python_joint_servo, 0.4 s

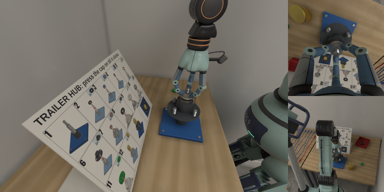R joints -8 8 128 -2 36 -66, 345 52 162, 0 0 -100, 24 97 0, 25, tips 0 -20 146, 18 10 146, -18 11 146. Torso joints 273. Base. Camera 412 484 418, 17 -81 -56, -98 -21 1
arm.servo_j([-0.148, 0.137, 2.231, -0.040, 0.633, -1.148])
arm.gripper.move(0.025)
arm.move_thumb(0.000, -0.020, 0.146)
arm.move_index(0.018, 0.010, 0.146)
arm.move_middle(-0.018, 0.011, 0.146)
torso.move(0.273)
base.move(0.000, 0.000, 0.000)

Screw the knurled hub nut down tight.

arm.servo_j([-0.148, 0.135, 2.231, -0.038, 0.632, -0.264])
arm.gripper.move(0.032)
arm.move_thumb(0.000, 0.016, 0.121)
arm.move_index(-0.025, -0.014, 0.104)
arm.move_middle(0.024, -0.014, 0.106)
